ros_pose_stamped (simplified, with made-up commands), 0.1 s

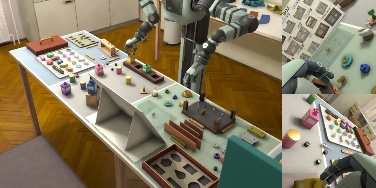R 433 -56 88, -1 0 -100, 68 -73 0, 20, tips 12 22 104, 20 52 105, 5 57 106, -9 35 48. L 432 451 109, -1 0 -100, -100 1 1, 51, tips 12 -8 104, 20 -70 105, 6 -71 106, -8 -34 56. Base. Camera 1495 1325 942, -53 -64 -56, -77 64 0
right_pose: {position: {x: 0.4331, y: -0.0555, z: 0.0879}, orientation: {x: -0.930, y: -0.366, z: 0.003, w: 0.001}}
right_gripper: {position: 0.0204}
right_thumb: {thumb_x: 0.0123, thumb_y: 0.0217, thumb_z: 0.1044}
right_index: {index_x: 0.0198, index_y: 0.0524, index_z: 0.1052}
right_middle: {middle_x: 0.0048, middle_y: 0.0570, middle_z: 0.1057}
right_ring: {ring_x: -0.0088, ring_y: 0.0352, ring_z: 0.0479}
left_pose: {position: {x: 0.4320, y: 0.4513, z: 0.1094}, orientation: {x: 0.704, y: -0.711, z: -0.004, w: 0.001}}
left_gripper: {position: 0.0505}
left_thumb: {thumb_x: 0.0123, thumb_y: -0.0075, thumb_z: 0.1042}
left_index: {index_x: 0.0201, index_y: -0.0704, index_z: 0.1051}
left_middle: {middle_x: 0.0057, middle_y: -0.0708, middle_z: 0.1055}
left_ring: {ring_x: -0.0082, ring_y: -0.0337, ring_z: 0.0555}
base: {forward: 0.0000, left: 0.0000, turn_left: 0.000}

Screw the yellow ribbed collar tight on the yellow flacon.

right_pose: {position: {x: 0.4340, y: -0.0559, z: 0.0886}, orientation: {x: -0.871, y: -0.491, z: 0.002, w: 0.001}}
right_gripper: {position: 0.0347}
right_thumb: {thumb_x: 0.0123, thumb_y: 0.0148, thumb_z: 0.1044}
right_index: {index_x: 0.0198, index_y: 0.0621, index_z: 0.1052}
right_middle: {middle_x: 0.0048, middle_y: 0.0637, middle_z: 0.1057}
right_ring: {ring_x: -0.0088, ring_y: 0.0342, ring_z: 0.0519}
left_pose: {position: {x: 0.4320, y: 0.4511, z: 0.1095}, orientation: {x: 0.704, y: -0.711, z: -0.004, w: 0.001}}
left_gripper: {position: 0.0512}
left_thumb: {thumb_x: 0.0122, thumb_y: -0.0075, thumb_z: 0.1041}
left_index: {index_x: 0.0201, index_y: -0.0699, index_z: 0.1050}
left_middle: {middle_x: 0.0056, middle_y: -0.0708, middle_z: 0.1056}
left_ring: {ring_x: -0.0082, ring_y: -0.0336, ring_z: 0.0556}
base: {forward: 0.0000, left: 0.0002, turn_left: 0.000}
